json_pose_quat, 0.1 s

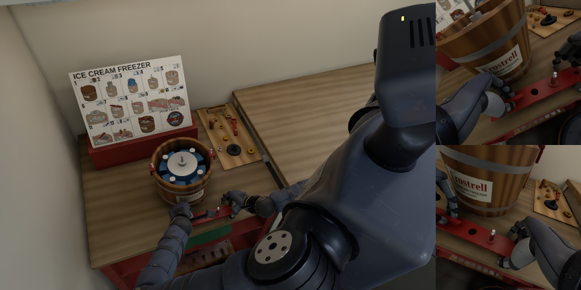R 349 -57 16, 20 31 -93, 86 -51 1, 37, tips 15 11 125, 15 82 125, 6 44 74, -10 40 66, -22 39 59. L 427 76 37, -12 -18 -98, -86 51 1, 5, tips 15 -36 124, 24 -56 126, 6 -56 125, -10 -42 56, -22 -41 51. Base. Camera 105 395 1063, 36 -51 -78, -77 -64 6
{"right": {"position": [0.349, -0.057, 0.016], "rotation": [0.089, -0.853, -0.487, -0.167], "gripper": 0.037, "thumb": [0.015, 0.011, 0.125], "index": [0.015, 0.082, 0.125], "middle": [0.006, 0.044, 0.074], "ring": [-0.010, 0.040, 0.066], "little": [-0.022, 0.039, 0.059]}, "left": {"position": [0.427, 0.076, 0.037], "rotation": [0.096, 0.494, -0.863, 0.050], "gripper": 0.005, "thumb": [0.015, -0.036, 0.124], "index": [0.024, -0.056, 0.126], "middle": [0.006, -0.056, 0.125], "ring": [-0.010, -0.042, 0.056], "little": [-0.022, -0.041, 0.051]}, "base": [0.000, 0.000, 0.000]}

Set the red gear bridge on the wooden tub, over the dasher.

{"right": {"position": [0.349, -0.057, 0.014], "rotation": [0.086, -0.853, -0.487, -0.168], "gripper": 0.033, "thumb": [0.015, 0.013, 0.124], "index": [0.015, 0.078, 0.125], "little": [-0.021, 0.039, 0.059]}, "left": {"position": [0.426, 0.074, 0.051], "rotation": [0.070, 0.495, -0.865, 0.037], "gripper": 0.000, "thumb": [0.018, -0.059, 0.115], "index": [0.022, -0.045, 0.121], "middle": [0.005, -0.047, 0.121], "ring": [-0.011, -0.043, 0.056], "little": [-0.021, -0.041, 0.051]}}
